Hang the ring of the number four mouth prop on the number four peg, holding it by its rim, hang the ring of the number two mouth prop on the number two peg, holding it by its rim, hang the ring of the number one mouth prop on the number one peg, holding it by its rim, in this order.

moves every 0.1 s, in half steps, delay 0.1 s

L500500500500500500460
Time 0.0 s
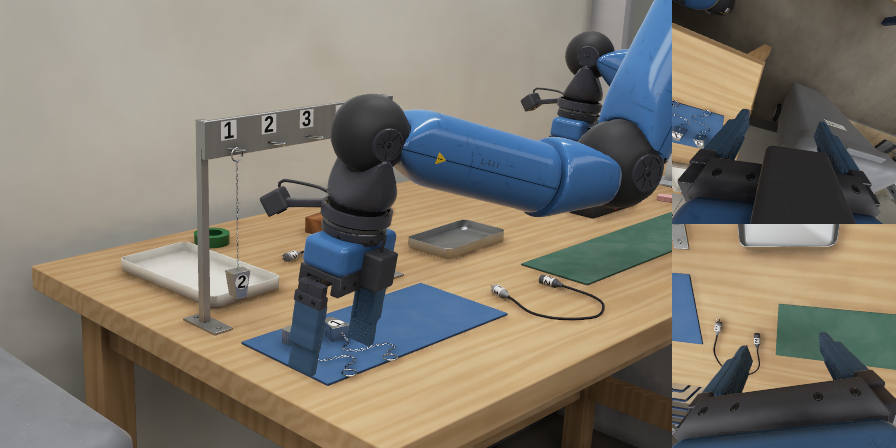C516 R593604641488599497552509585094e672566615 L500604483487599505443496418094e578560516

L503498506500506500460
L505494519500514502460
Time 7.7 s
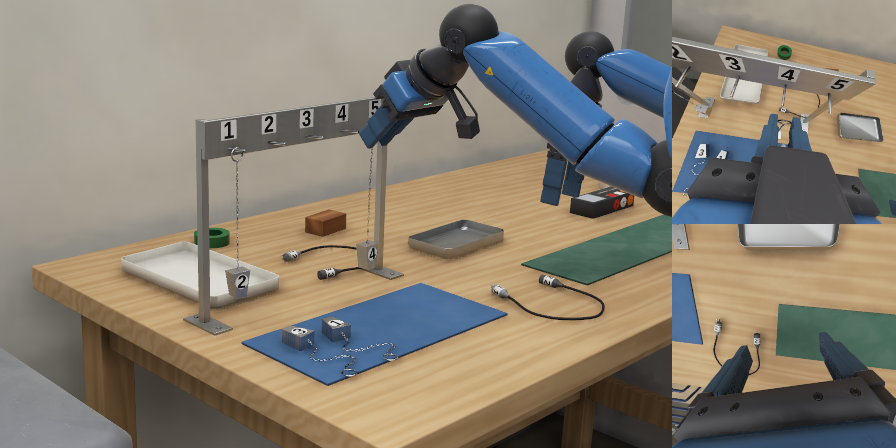C516 R593604641488599497552509585094e672566615 L514573604451571551572500569019e605569540

hold
hold
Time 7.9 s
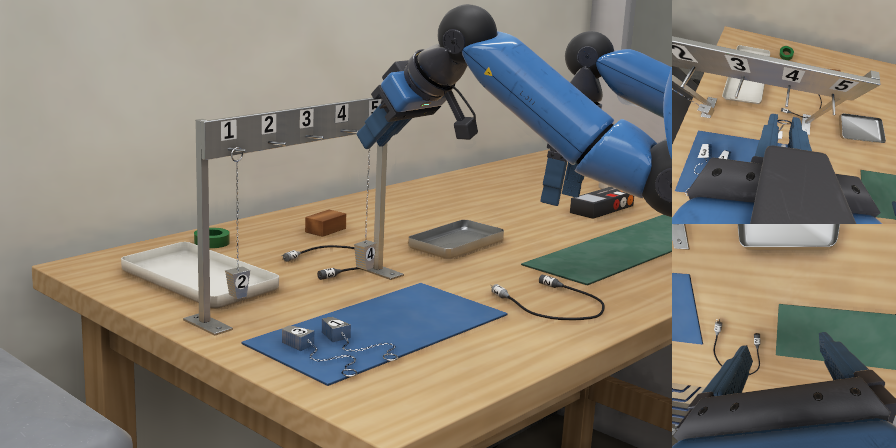C516 R593604641488599497552509585094e672566615 L513573603451571551572500569019e604569540

hold
hold
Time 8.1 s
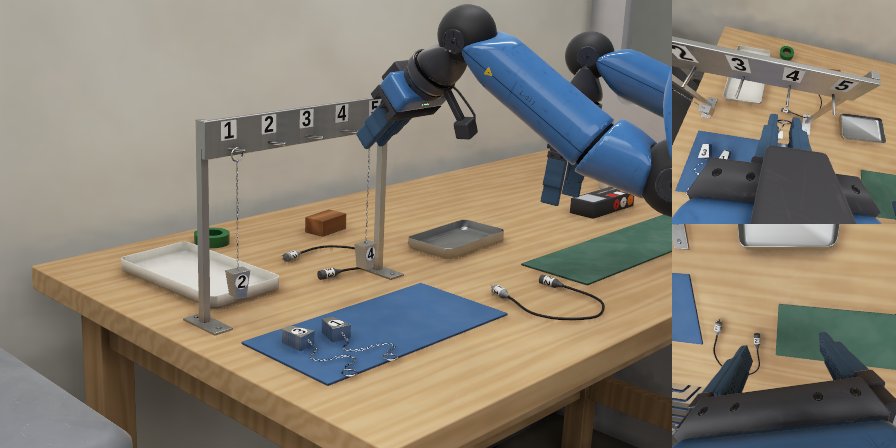C516 R593604641488599497552509585094e672566615 L513573603451571551572500569019e604569540

hold
hold
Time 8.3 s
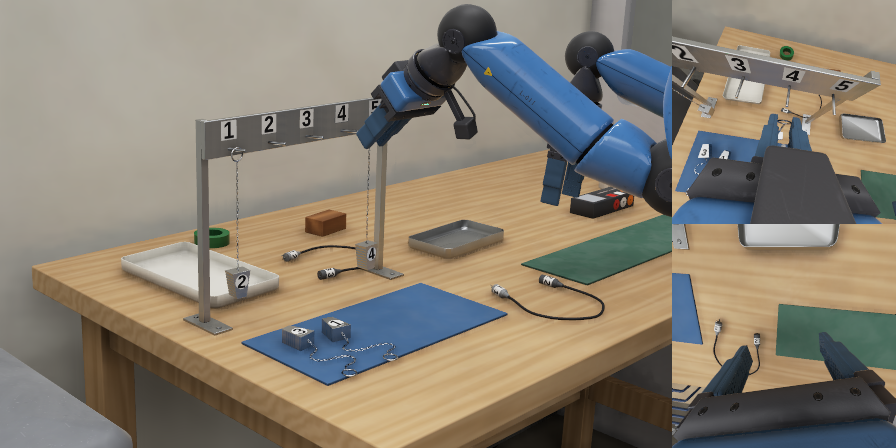C516 R593604641488599497552509585094e672566615 L513573603451571551572500569019e604569540

hold
hold
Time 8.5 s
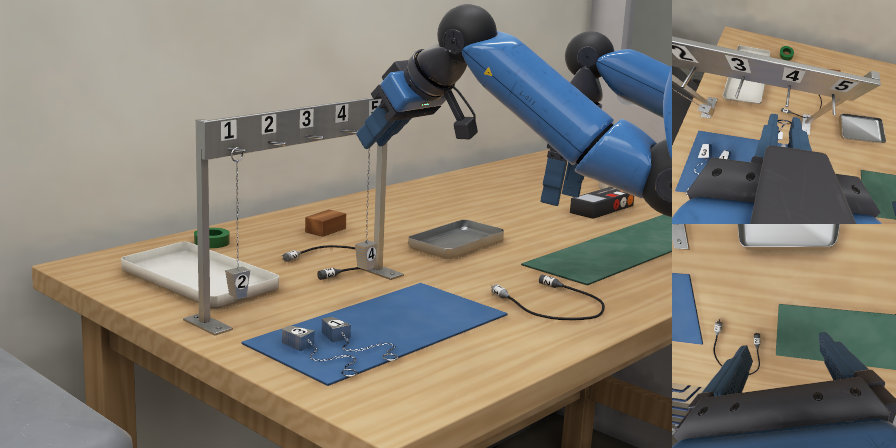C516 R593604641488599497552509585094e672566615 L513573603451571551572500569019e604569540

hold
L497498504
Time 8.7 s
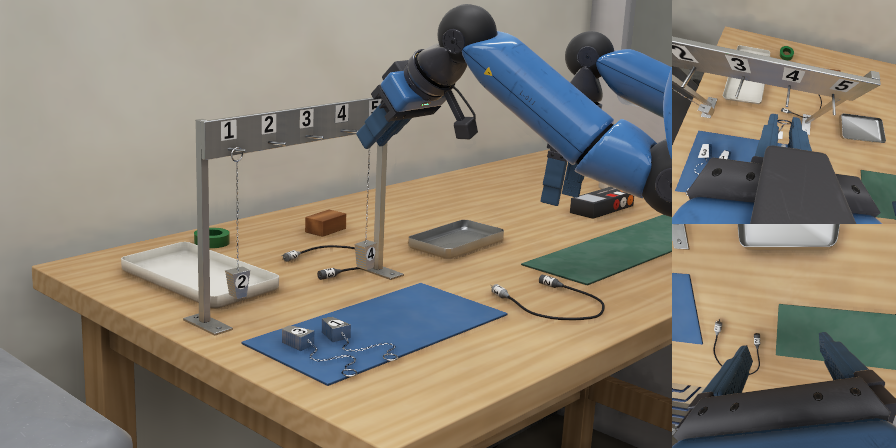C516 R593604641488599497552509585094e672566615 L513573603451571551572500569019e604569540

L495498507
L490498511
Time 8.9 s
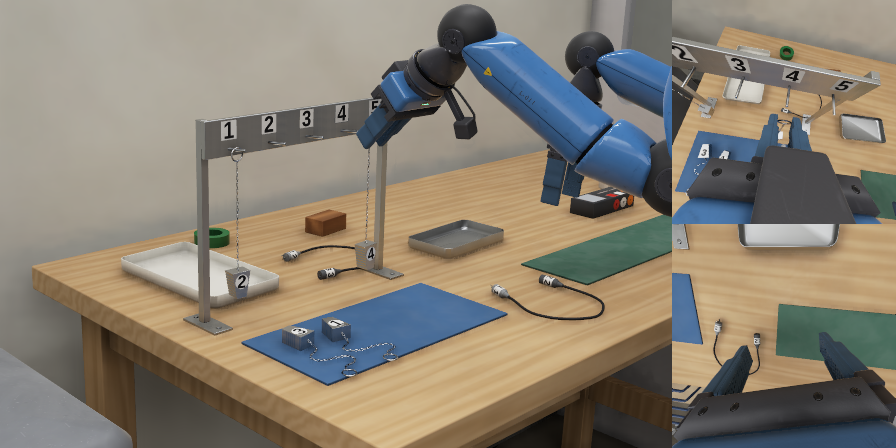C516 R593604641488599497552509585094e672566615 L513573603451571551572500569019e604569540

L488498512
L486498516
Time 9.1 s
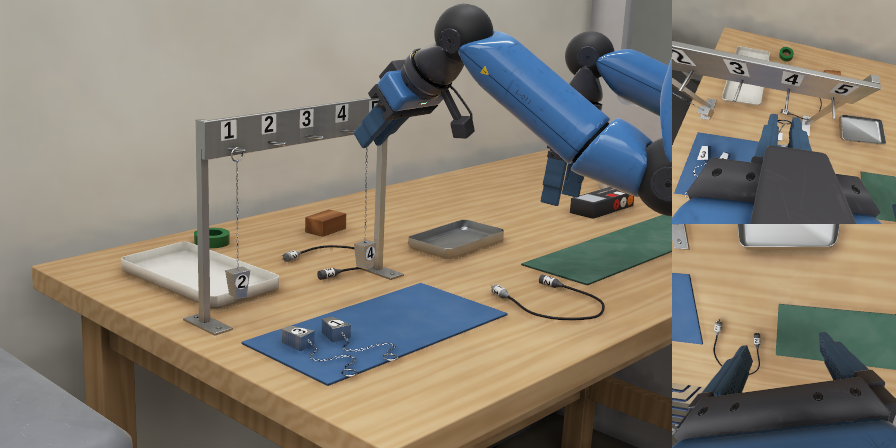C516 R593604641488599497552509585094e672566615 L512573604451571551572500569019e603569541

L486498516
L486500514
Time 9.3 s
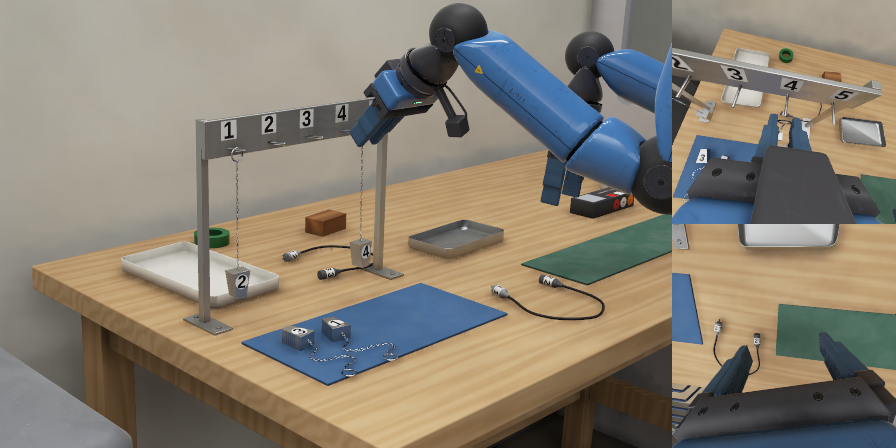C516 R593604641488599497552509585094e672566615 L510573606451571551572500569019e601568542

L486502514
L486502514
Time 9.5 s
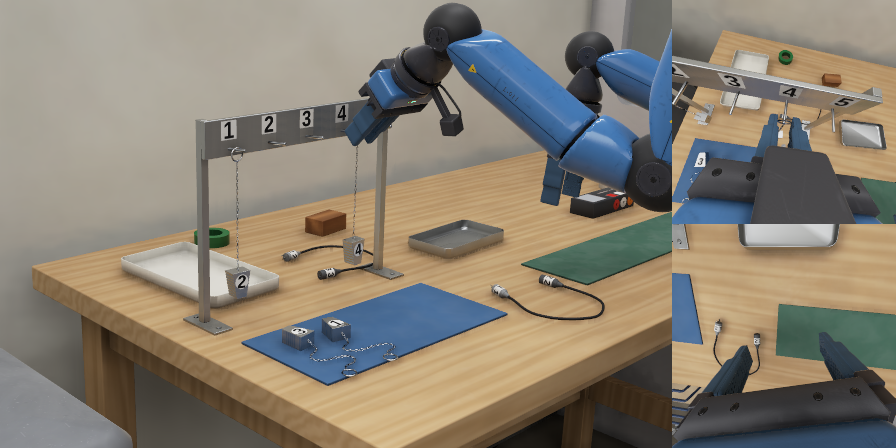C516 R593604641488599497552509585094e672566615 L508573608451571551572500569019e599568543

L490504511
L495504505
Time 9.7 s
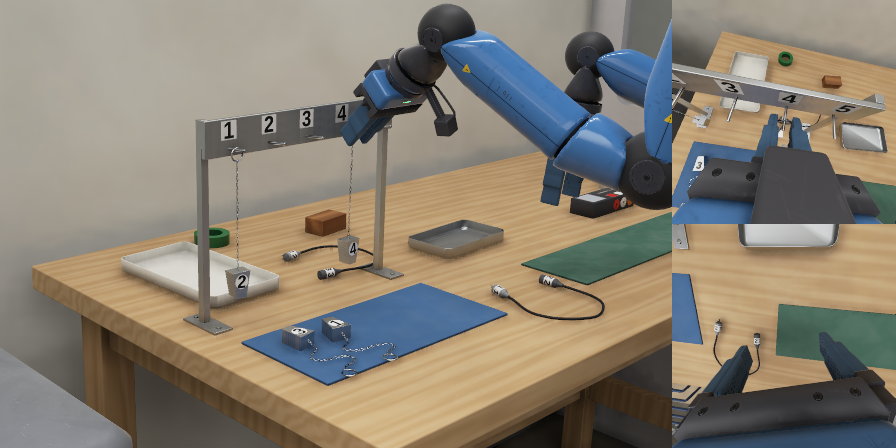C516 R593604641488599497552509585094e672566615 L507573610451571551572500569019e598568544

L498504502
hold
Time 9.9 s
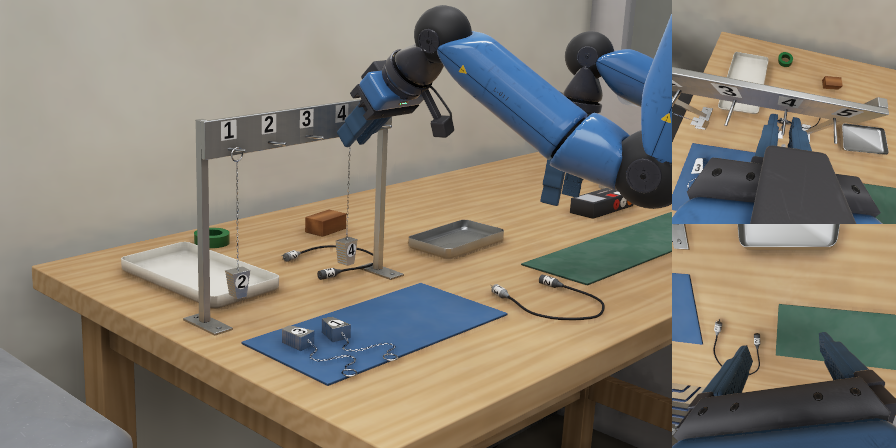C516 R593604641488599497552509585094e672566615 L506574610451571551572500569019e597568545

hold
hold
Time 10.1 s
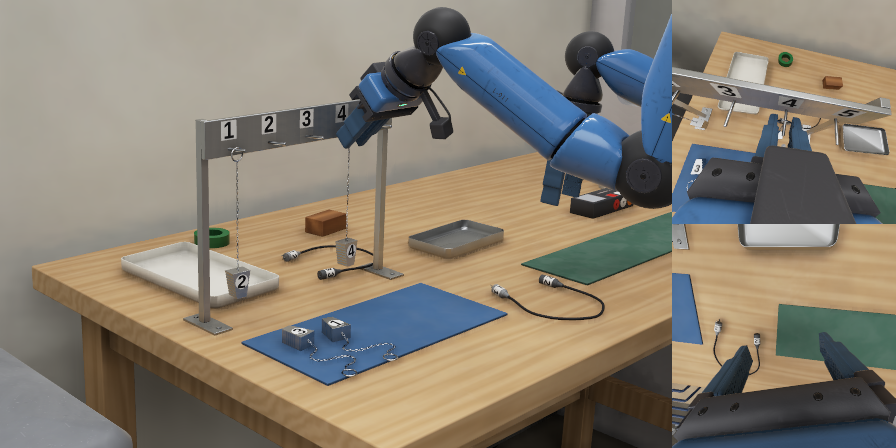C516 R593604641488599497552509585094e672566615 L506574611451571551572500569019e597568545

hold
L502498500500500500527
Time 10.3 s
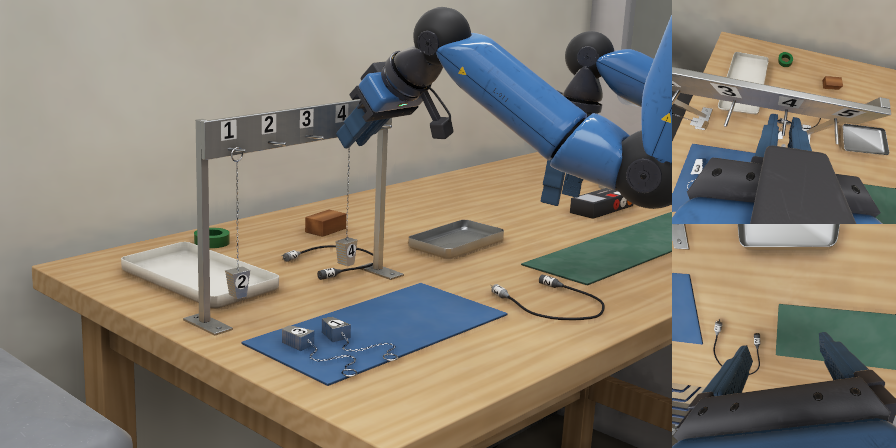C516 R593604641488599497552509585094e672566615 L506574610451571551572500569019e597568545

hold
hold
hold
